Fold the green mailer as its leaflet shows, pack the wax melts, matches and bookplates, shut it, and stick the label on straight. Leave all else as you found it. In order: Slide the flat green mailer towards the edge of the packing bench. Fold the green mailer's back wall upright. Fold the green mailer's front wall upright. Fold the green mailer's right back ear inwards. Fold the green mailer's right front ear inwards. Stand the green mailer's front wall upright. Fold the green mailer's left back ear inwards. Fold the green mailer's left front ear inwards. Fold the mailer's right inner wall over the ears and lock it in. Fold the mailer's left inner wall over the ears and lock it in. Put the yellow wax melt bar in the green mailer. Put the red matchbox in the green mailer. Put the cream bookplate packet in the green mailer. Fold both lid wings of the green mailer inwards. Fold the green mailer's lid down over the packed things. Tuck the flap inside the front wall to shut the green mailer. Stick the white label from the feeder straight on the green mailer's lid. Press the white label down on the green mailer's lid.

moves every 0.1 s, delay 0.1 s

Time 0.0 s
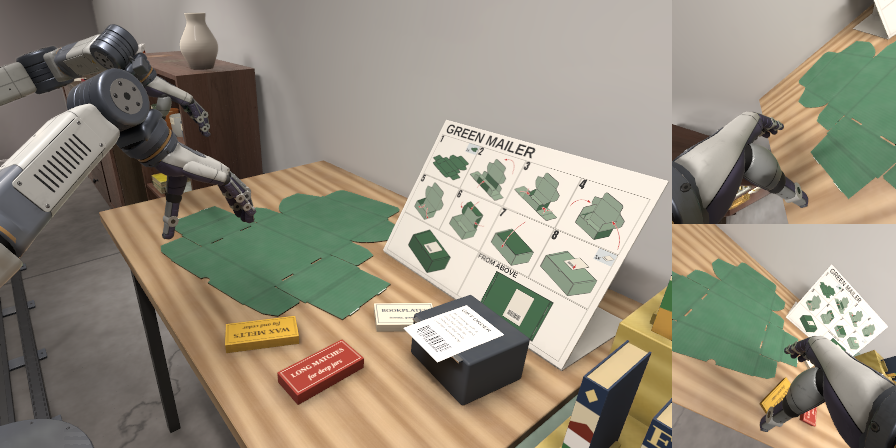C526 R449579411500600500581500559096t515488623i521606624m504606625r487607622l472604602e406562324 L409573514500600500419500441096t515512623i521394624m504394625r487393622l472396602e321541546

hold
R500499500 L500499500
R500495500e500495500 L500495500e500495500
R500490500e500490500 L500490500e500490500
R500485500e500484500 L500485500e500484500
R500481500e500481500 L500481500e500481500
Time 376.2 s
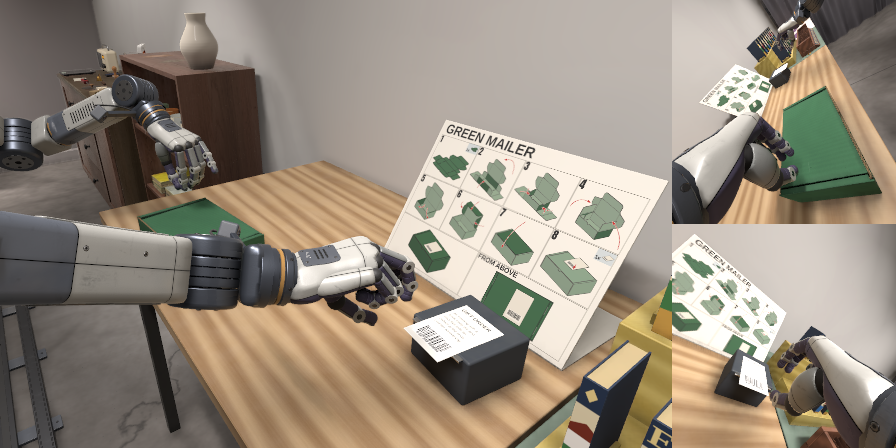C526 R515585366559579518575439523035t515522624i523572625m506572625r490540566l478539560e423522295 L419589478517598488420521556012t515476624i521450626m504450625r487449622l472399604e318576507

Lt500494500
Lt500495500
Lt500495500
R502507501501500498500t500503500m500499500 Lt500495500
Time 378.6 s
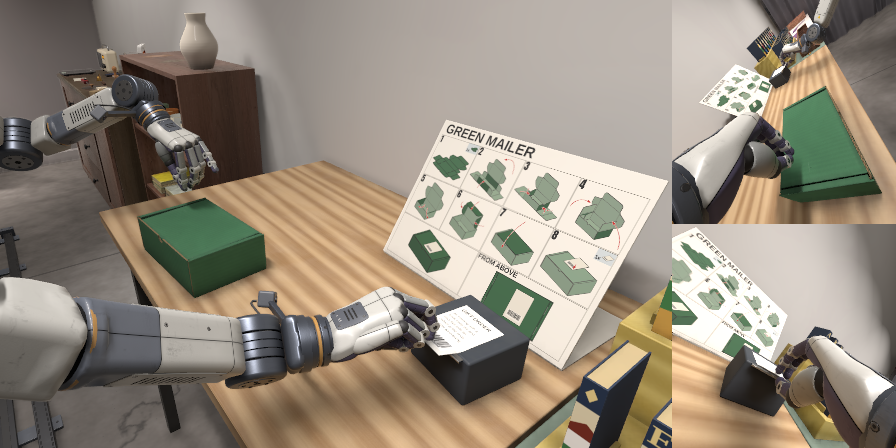C526 R527603372573564522561423519002t516543620i523559624m506560623r490540561l479540556e430544307 L419589478517598488420521556000t515459624i521449626m504450625r487449622l472396602e318576507

Rt500502500i500498500m500498500r500501497l500500498
Rt500503500m500497500l500501498
Rr500501498l500501498 Li500502499
Rt501504499i499497499m500497499r500501498
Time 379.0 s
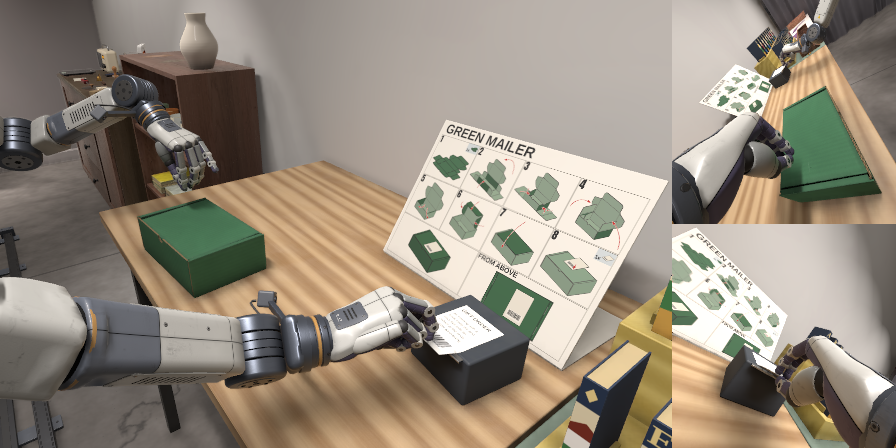C526 R527603372573564523561423519000t516543621i523558624m506559624r490541558l479540553e430544307 L419589478517598488420521556000t515459624i521449626m504450625r487449622l472396602e318576507

Rt501505499m500496499l500501499
Rr499501499l500501499 Li499503499
R500500500t501505498i500497500r499501499
R495495499501500499500t501506498
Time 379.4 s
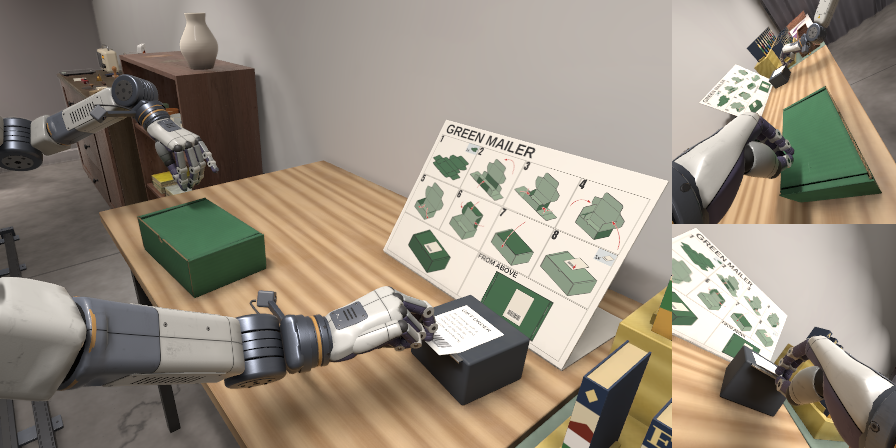C526 R527603372573564523561423519000t516543622i523557624m507558624r490542556l478542551e430544307 L419589478517598488420521556000t515459624i521449626m504450625r487449622l472396602e318576507

R488489497501500498500
R483481495t500506498i500496499m499496498
R483475494500500498500t500506498
R485470495m499496498
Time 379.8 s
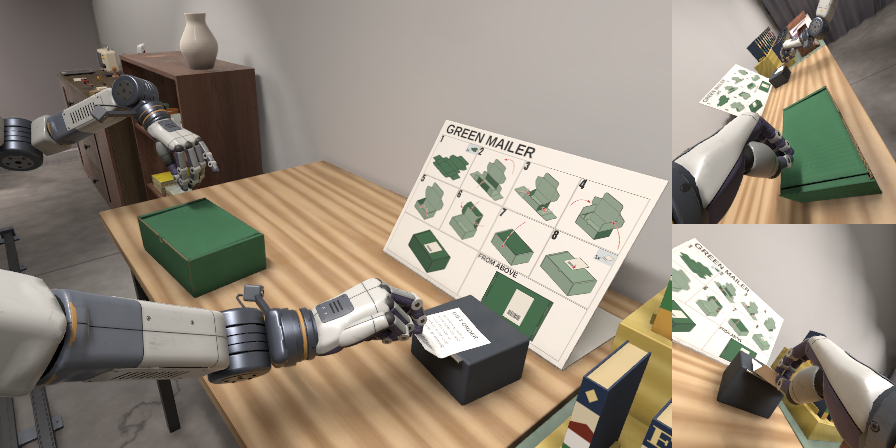C526 R522597371575562523560422518000t516545621i523557625m506557624r490543556l478542551e429540304 L419589478517598488420521556000t515459624i521449626m504450625r487449622l472396602e318576507

R486466495i499496499m500496499
R488466496
R490468497
R493477498t500506497i499495498m500496498
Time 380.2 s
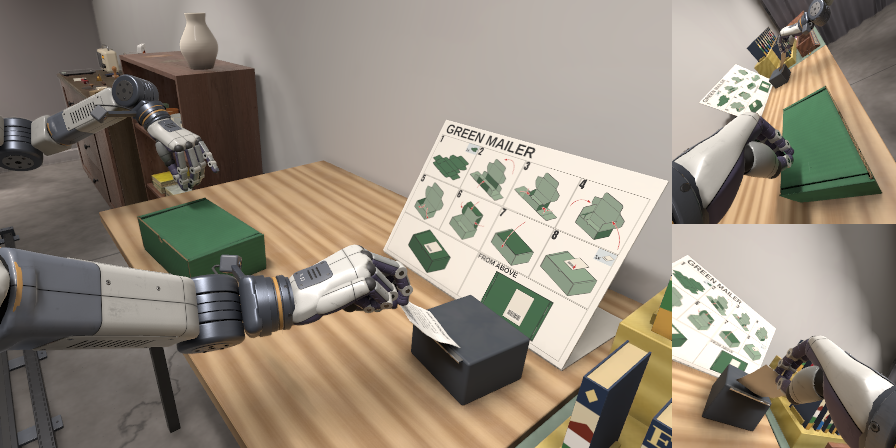C526 R516584369575562523559421518000t516545621i523557625m506556624r490543556l478542551e426529298 L419589478517598488420521556000t515459624i521449626m504450625r487449622l472396602e318576507

R496485499
R498494500
Rt500507498
hold
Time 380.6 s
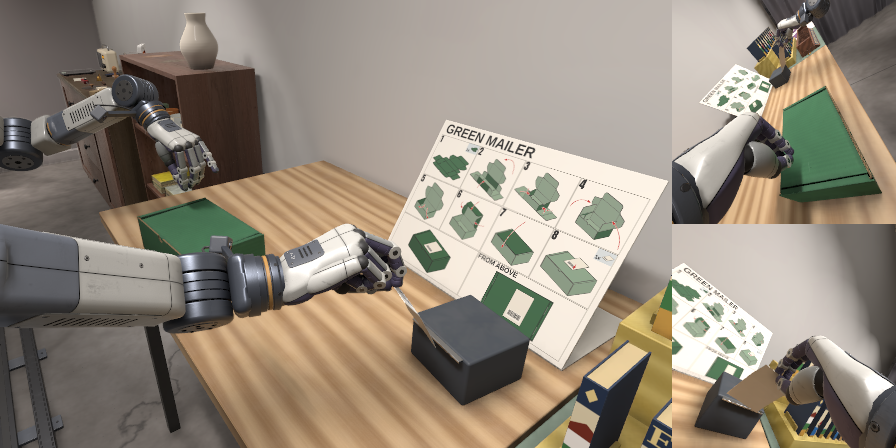C526 R515579368575562523559421518000t516545621i523556624m506556624r490543556l478542551e424524296 L419589478517598488420521556000t515459624i521449626m504450625r487449622l472396602e318576507

Li500503499
R500500500 Lt500497499
R498497499
R493492498
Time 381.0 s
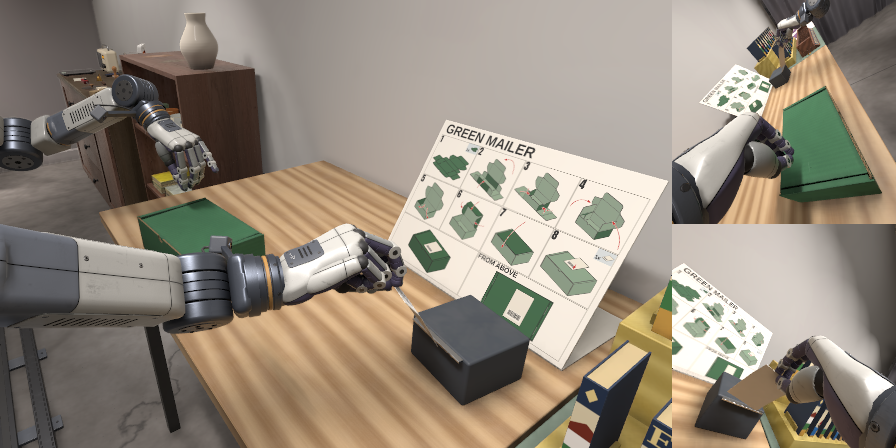C526 R515578368575562523559421518000t516545622i523556624m506556624r490543556l478542551e424524296 L419589478517598488420521556000t515459624i521449626m504450625r487449622l472396602e318576507

R488488499 Lt501497499
R484488503
R480491510500499500500
R476494519500498500500
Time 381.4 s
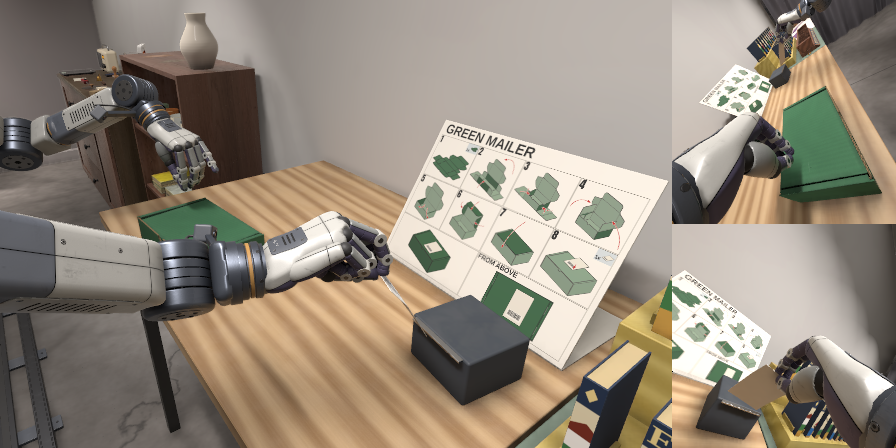C526 R510574369575562523559421518000t516545622i523556624m506556624r490543556l478542551e422520294 L419589478517598488420521556000t515459624i521449626m504450625r487449622l472396602e318576507

R471497528501497500500
R469499534501497499500
R467499536500496499500
R468500536500496500500
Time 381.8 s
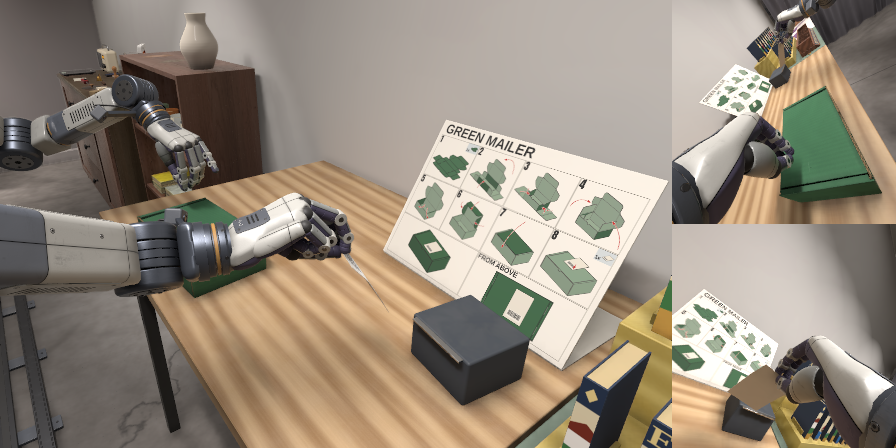C526 R498573380575561526557421520000t516545622i523556624m506556624r490543556l478542551e423521295 L419589478517598488420521556000t515459624i521449626m504450625r487449622l472396602e318576507

R468500536500497500500
R467500536500497500500
R467500536500496500500
R467500536500496500500
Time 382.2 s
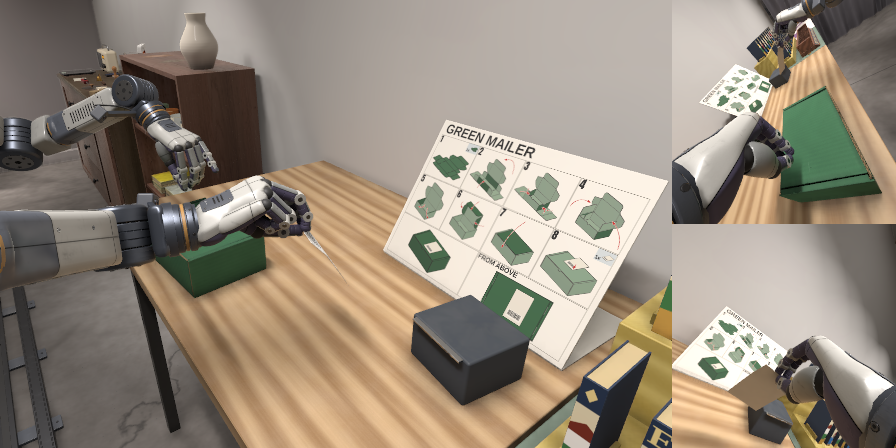C526 R484572395574561530556421523000t516545622i523556624m506556624r490543556l478542551e426529298 L419589478517598488420521556000t515459624i521449626m504450625r487449622l472396602e318576507

R467500536501496499500e511528519
R468500537501497499500
R468499537500497499500
R467500537500496500500
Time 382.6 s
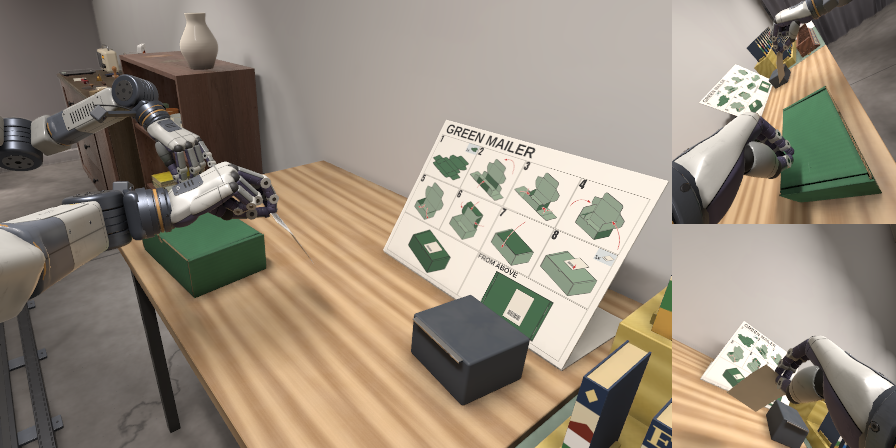C526 R471572410573560534555420525000t516545622i523556624m506556624r490543556l478542551e430540305 L419589478517598488420521556000t515459624i521449626m504450625r487449622l472396602e318576507

R467499536500496500500
R467500536500496500500
R468500536500497500500e505534537
R468500536501497500500e504532540
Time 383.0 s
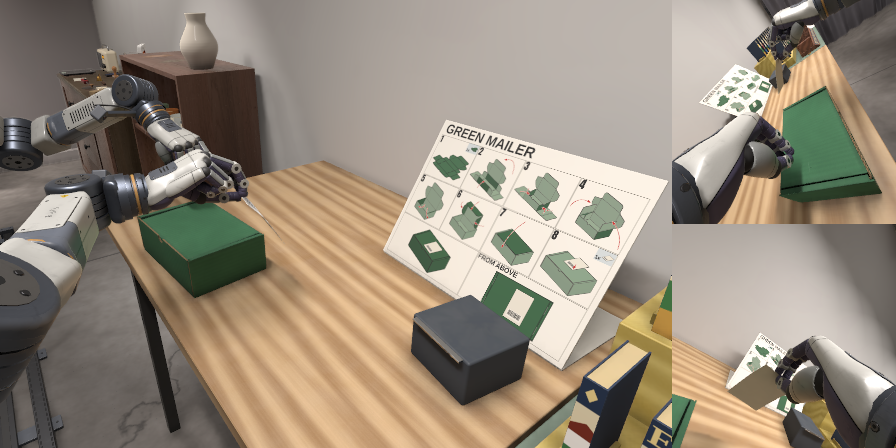C526 R457572424571560537553420528000t516545622i523556624m506556624r490543556l478542551e433555317 L419589478517598488420521556000t515459624i521449626m504450625r487449622l472396602e318576507

R468499536501497499500e502530541
R467500536500496499500e498529542
R467500536500496500500e496527543
R467500536500496500500e494526545
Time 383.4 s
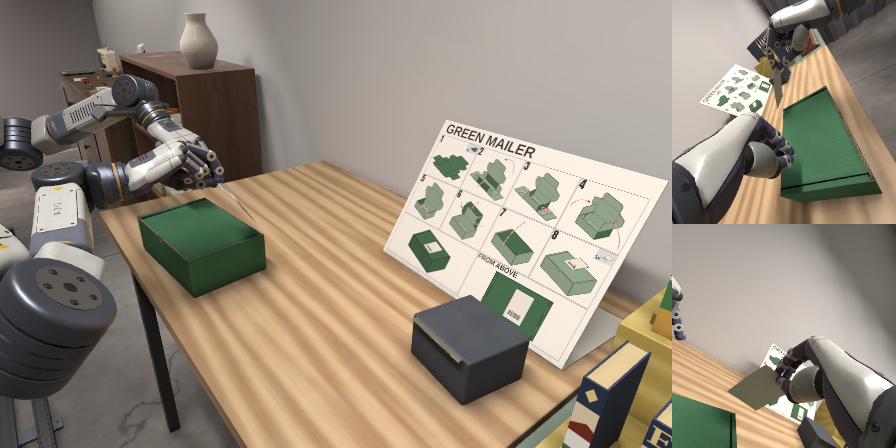C526 R444572439570559541551419530000t516545622i523556624m506556624r490543556l478542551e433568334 L419589478517598488420521556000t515459624i521449626m504450625r487449622l472396602e318576507

R470501533500497499500e492522542
R474504530501497499500e491518536
R480508523502498498500e491514526
R486513515502498498500
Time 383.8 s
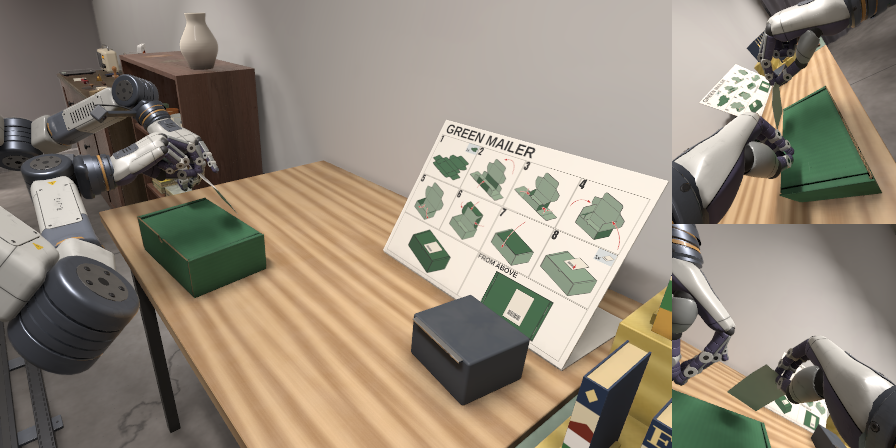C526 R433573452569558544549419531000t516545622i523556624m506556624r490543556l478542551e430577350 L419589479517598488420521556000t515459624i521449626m504450625r487449622l472396602e318576507

R491517508502499497500
R495519503502500497500
R496519499502500497500
R495516496
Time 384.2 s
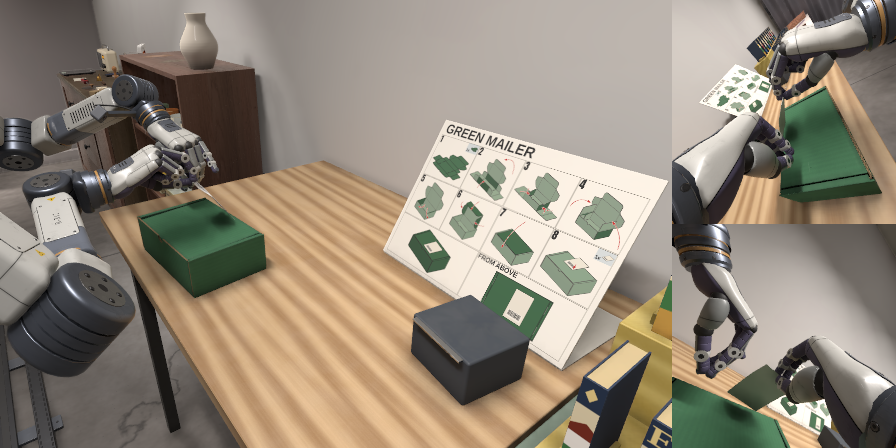C526 R429579455571554546545416529000t516545622i523556624m506556624r490543556l478542551e427581354 L419589478517598488420521556000t515459624i521449626m504450625r487449622l472396602e318576507

R493515493501500498500
R492513492t500508497i500496499
R492513492e496502495
R492512494501500499500
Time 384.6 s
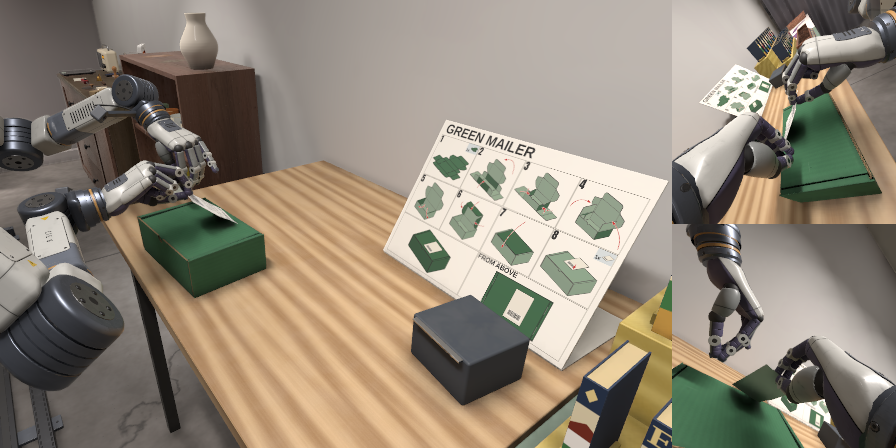C526 R426585453572552547543414528000t516545622i524557625m506556624r490543556l478542551e424583351 L419589478517598488420521556000t515459624i521449626m504450625r487449622l472396602e318576507

R493511495
R494511495
R496509496
R498506497500500499500
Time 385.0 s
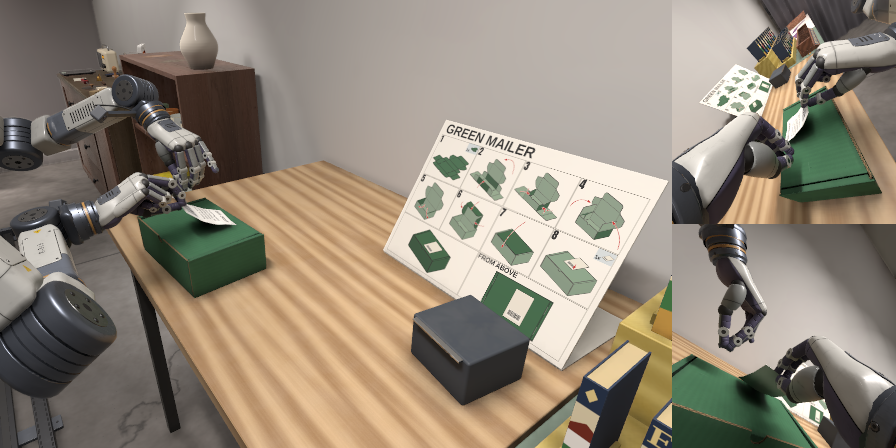C526 R424590450572550547543414527000t516546622i524557625m506556624r490543556l478542551e422584350 L419589478517598488420521556000t515459624i521449626m504450625r487449622l472396602e318576507

R498503499
R499502499
hold
hold
